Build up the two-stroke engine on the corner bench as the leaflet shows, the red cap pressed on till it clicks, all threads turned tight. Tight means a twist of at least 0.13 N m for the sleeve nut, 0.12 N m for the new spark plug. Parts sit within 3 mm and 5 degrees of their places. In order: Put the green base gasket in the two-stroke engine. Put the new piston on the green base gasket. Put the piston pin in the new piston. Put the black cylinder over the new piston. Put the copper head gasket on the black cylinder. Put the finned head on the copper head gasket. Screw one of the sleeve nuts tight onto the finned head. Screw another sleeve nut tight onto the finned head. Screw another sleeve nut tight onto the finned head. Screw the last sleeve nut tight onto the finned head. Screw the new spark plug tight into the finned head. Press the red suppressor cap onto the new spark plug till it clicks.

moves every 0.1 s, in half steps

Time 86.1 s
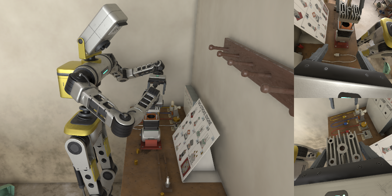C522 R505644578499565576600500501096e473616471 L513642624487564424401500516090e454631683

R500500500
R500504500
R500506500501500499500
R499508499
R499508499
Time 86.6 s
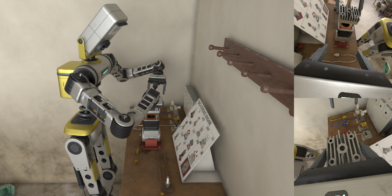C522 R505646578499564577600500501096e473617471 L513642624487564424401500516090e454631683

R500508500
R500508500
hold
R499500499
hold
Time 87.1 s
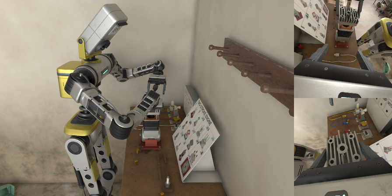C522 R505648578499564577600500501096e472618471 L513642624487564424401500516090e454631683

hold
hold
R500512500
R500526500
R500532500
R500530500
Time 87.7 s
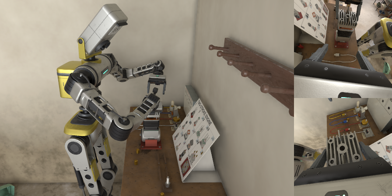C522 R505653578499564577600500501096e471621472 L513642624487564424401500516090e454631683

R499524499
R499514499
R499506499
hold
hold
R500498500
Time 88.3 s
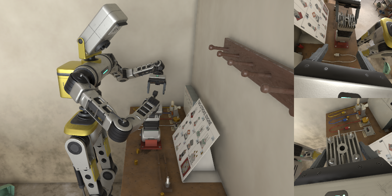C522 R505657578499564577600500501096e470622472 L513642624487564424401500516090e454630683

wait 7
R500500500500500500513
hold
hold
hold
R500498497
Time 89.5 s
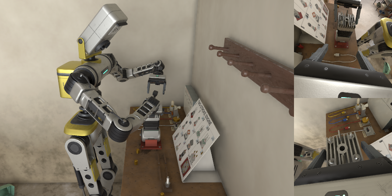C522 R505657578499564577600500501109e470622472 L513642624487564424401500516090e454631683

R500490492
R499480484
R500466475
R501454469
R499452467
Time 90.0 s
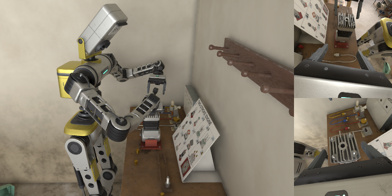C522 R505649572499564577600500501109e469619468 L513642624487564424401500516090e454631683

R501456472
R499468479
R499480487
R500490494
R501496499
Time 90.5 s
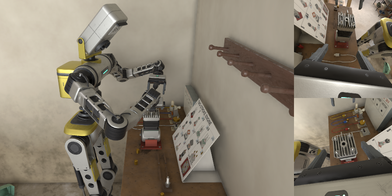C522 R505642567499564577600500501109e468615464 L513642624487564424401500516090e454631683

hold
hold
R499500499500500500477
R486498488493500498500
R471496475484498498460
R455506460472496497460
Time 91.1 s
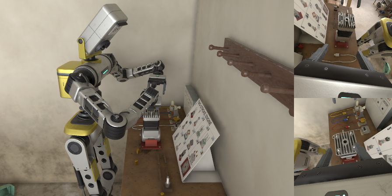C522 R502641565499568573600499502069e467612462 L513642624487564424401500516090e454631683

R446526450461492494464
R451558452453490492500
R463588461451492495500
R474602470452492496500
R481604474455490496500
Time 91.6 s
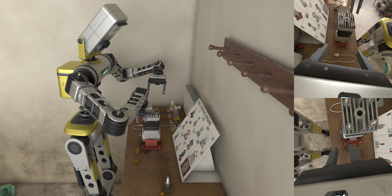C522 R490659553500592539599496511033e469610463 L513642624487564424401500516090e454631683

R483600477459490498500e530520540
R485594479462492498500e529520542
R486580480468492498500
R488564484473494498500
R492546489480496500500
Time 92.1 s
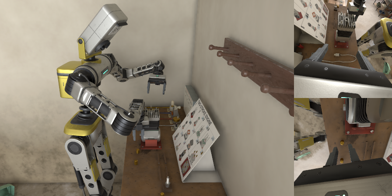C522 R486683547500600507598499520033e475616473 L513642624487564424401500516090e454631683

R496530493486498500500
R499516496
hold
hold
hold
hold
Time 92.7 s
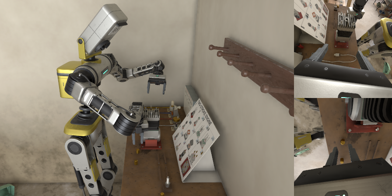C522 R486687546500600500598500521033e476617476 L513642624487564424401500516090e454631683

R499518501
R497540503
R499550501499498501500
R500550500
R500540503
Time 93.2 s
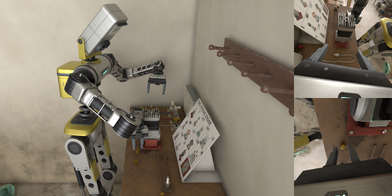C522 R486697547500600500598500521033e475622478 L513642624487564424401500516090e454631683

R500528500
R500512500
hold
hold
R500500500
R500500500500500500467
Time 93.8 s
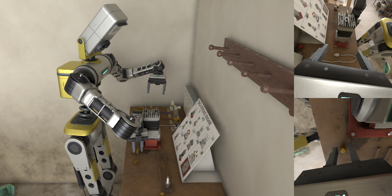C522 R485700547500600500598500521033e475624479 L513642624487564424401500516090e454631683

hold
hold
hold
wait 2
R500496500
R500478500
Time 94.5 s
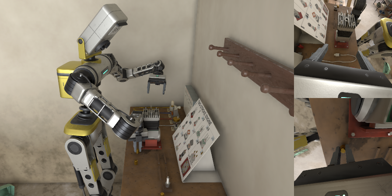C522 R485700547500600500598500521016e475624479 L513642624487564424401500516090e454631683

R501456499500498500500
R501430499500482500500
R500410500500464500500
R501394501500446500500
R500388500499434501500
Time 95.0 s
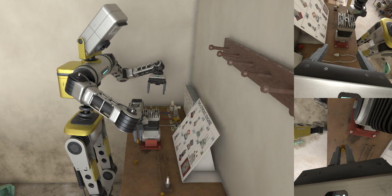C522 R486680547500600500589500545016e478612476 L513642624487564424401500516090e454631683

R500386500499428501500
R500386500499426501500
R501388501500428503500
R506392506501428501500
R515408513500428500500
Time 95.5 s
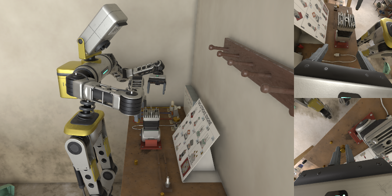C522 R486648547500600500540500592016e482593475 L513642624487564424401500516090e454631683

R528428523499428501500
R546452536499428501500
R560474545500428500500
R573496555501428499500
R580510562501430499500
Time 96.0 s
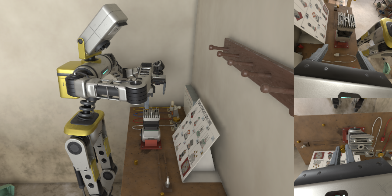C522 R499637558499600500472500596016e488587487 L513642624487564424401500516090e454631683

R573520558500440500500
R560524548500452497500
R536530526500470497500
R515530510
R504520501501498499500
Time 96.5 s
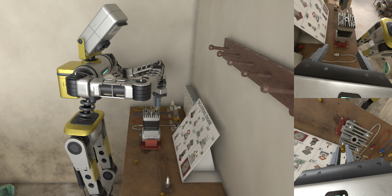C522 R512643568500600499439500580016e492590499 L513642624487564424401500516090e454631683

hold
hold
hold
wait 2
R499504499
R499506499
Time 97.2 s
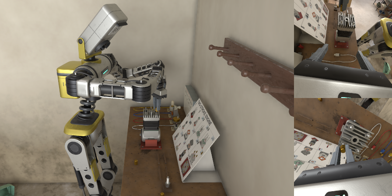C522 R512645568500600500439500579016e492591499 L513642624487564424401500516090e454631683

R499508499
R499510501
R499510501
R500508500
R500508500
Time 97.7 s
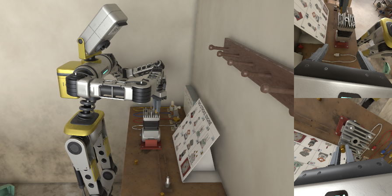C522 R512647568500600500439500579016e492592499 L513642624487564424401500516090e454631683

R500510500
R500510500
R501508499
hold
hold
hold
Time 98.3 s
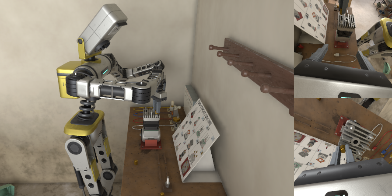C522 R512649568500600500439500579016e492593499 L513642624487564424401500516090e454631683

R501506499500548500500
R501506499500594500500
R500506497500612500500
R500506497500614500500
R500506497500614500500
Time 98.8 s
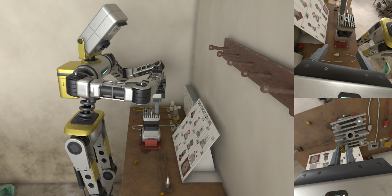C522 R512649568500600500512500599016e492594499 L513642624487564424401500516090e454631683

R501506496500614500500
R501506496500614500500
R500506494499614499500
R500506494499614499500
R499506493500614500500
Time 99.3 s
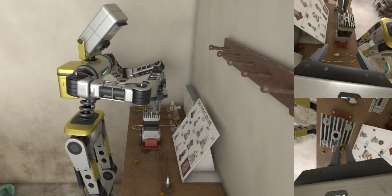C522 R512649569500600500593500538016e492595499 L513642624487564424401500516090e454631683

R499506493499614501500
R499506493499614501500
R496506493499614501500
R496506493499614501500
R496506493499614501500
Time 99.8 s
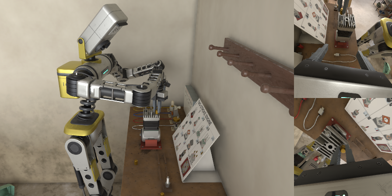C522 R513649569501600500578500437016e491596499 L513642624487564424401500516090e454631683

R494506494499614501500
R494506494500614503500
R494506494500614503500
R493506496499614501500
R493506496499614501500
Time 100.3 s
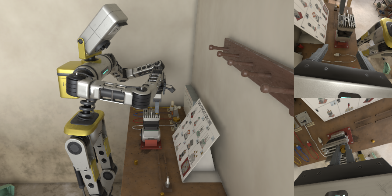C522 R513649568501600500482501402016e491598499 L513642624487564424401500516090e454631683

R494506497500614503500
R494506497500614503500e499506499
R494506497500614503500
R496506499500606503500
R496506499501566501500
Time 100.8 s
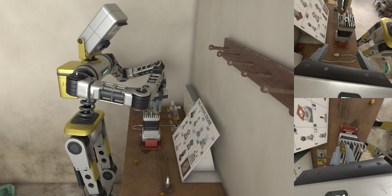C522 R513649568501600500406501467016e491600499 L513642624487564424401500516090e454630683

hold
R497506500500504503500
hold
hold
R500500500500500500500
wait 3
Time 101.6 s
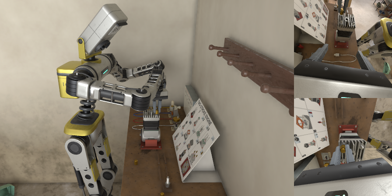C522 R513649568501600500403501477016e491600499 L513642624487564424401500516090e454631683

R500500500500500500510
R500500500500500500509
hold
hold
R500500500500496500500
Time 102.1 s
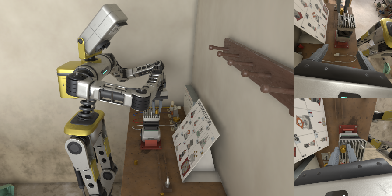C522 R513649568501600500403501476025e491600499 L513642624487564424401500516090e454630683

R500502500499460501500
R497504500499414501500
R497504500501388501500
R499502499500382500500
R500500500500382500500
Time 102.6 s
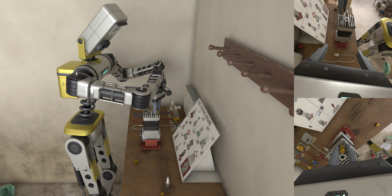C522 R512650568500600500457500410025e491599499 L513642624487564424401500516090e454630683

R499500501500382500500
R500500500500382500500
R500500500500382500500
R500500500500382500500
R500500500500382500500
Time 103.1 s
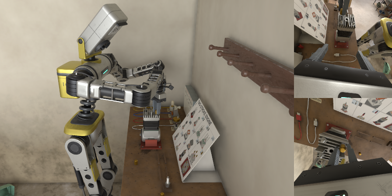C522 R512650568500600500562500422025e491596499 L513642624487564424401500516090e454630683

R500500500500382500500
R500500500500382500500
R500500500500382500500
R501500499500382500500
R501500499500382500500
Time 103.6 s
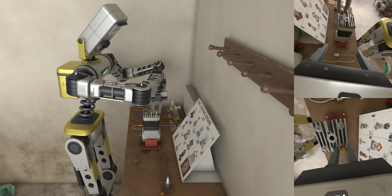C522 R512650568500600500598500522025e491594499 L513642624487564424401500516090e454630683

R500500500499382501500
R500500500499382501500
R500500500500384500500
R500500500500410500500
R500500500500442500500
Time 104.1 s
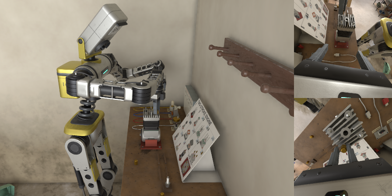C522 R512650568501600500536500593025e491593499 L513642624487564424401500516090e454630683

R499500501500470500500
R500500500500490500475
hold
hold
hold
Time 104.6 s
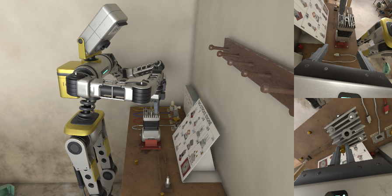C522 R512650568501600500528499596016e492593499 L513642624487564424401500516090e454630683

R499500496499504501500
R499500496499538501500
R499500496499582501500
R499500496499606501500
R499500496500612500500
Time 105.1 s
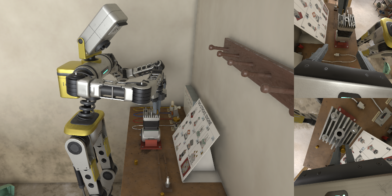C522 R512650569501600500578500563016e492593499 L513642624487564424401500516090e454630683

R499500496500614500500
R499500496500614500500
R497500494500614500500
R497500494500612500500
R497500494500612500500
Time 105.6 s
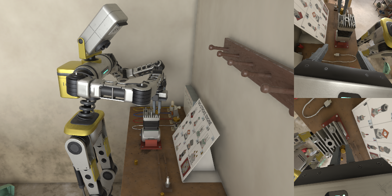C522 R512650569500600500593500464016e492595499 L513642624487564424401499516090e454630683

R497500494500614500500
R496500496500614500500
R496500496499612501500
R496500496500612503500
R496500496501614501500
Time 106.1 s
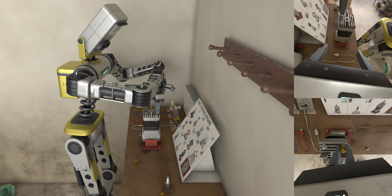C522 R513650568500600500514500401016e491596499 L513642624487564424401499516090e454630683

R496500496500614500500
R496500496499612501500
R496500496499612501500
R496500499499612501500e497518500
R496500499501612501500
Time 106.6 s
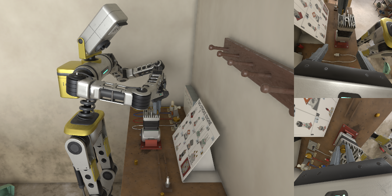C522 R513650568500600500421501439016e491599499 L513642624487564424401500516090e454630683

R496500499501610501500
R497500497499576501500
R497500497499530501500
hold
hold
R500500500500500500500
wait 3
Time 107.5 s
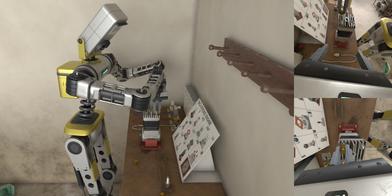C522 R512650568500600500403501477016e491601499 L513642624487564424401500516090e454630683

R500500500500500500510
R500500500500500500509
hold
hold
R499500499500490500500
